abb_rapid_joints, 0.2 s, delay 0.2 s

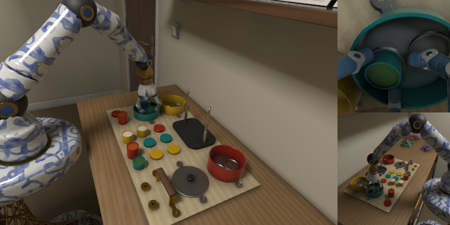R joints -15 43 6 94 -8 37 -102, 562 173 43, 11 2 -99, -61 79 -5, 51, tips 0 -37 147, 24 13 144, -31 19 146. Torso joints 580. Base. Camera 242 -639 589, 39 74 -54, 90 -44 5
MoveAbsJ [-15.4,42.8,5.6,94.1,-8.0,37.1,-102.0], vmax, fine, tool0;
g_MoveTo 51.3;
Set_thumb [0.0,-36.7,146.8];
Set_index [24.4,13.4,144.0];
Set_middle [-30.9,19.1,146.5];
Set_torso [580.5];
Set_base [0.0,0.0,0.0];

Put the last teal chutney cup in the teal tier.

MoveAbsJ [-13.7,39.2,6.7,94.6,-7.2,40.8,-103.1], vmax, fine, tool0;
g_MoveTo 53.5;
Set_index [26.9,15.0,144.5];
Set_middle [-32.9,20.1,146.5];
Set_base [0.2,0.1,0.0];
